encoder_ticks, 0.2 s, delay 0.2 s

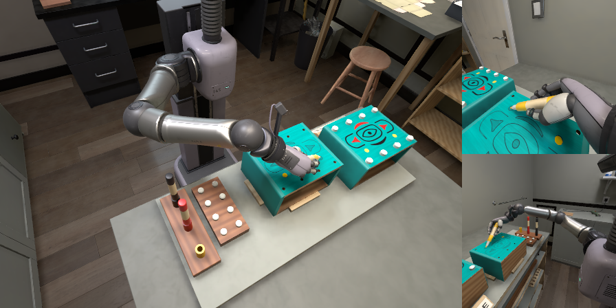R joints 102 42 95 85 -69 -47 47, 585 4 191, -14 74 -66, 98 18 -1, 11, tips 13 25 104, 20 50 106, 5 47 105, -9 36 47. Torso joints 708. Base. Camera 800 -374 708, -50 33 -80, 49 87 4
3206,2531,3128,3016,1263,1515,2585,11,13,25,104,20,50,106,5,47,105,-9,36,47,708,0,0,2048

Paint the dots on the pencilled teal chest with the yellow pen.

3201,2522,3126,3002,1265,1518,2576,0,15,40,100,18,39,102,4,41,102,-9,36,47,708,0,0,2048
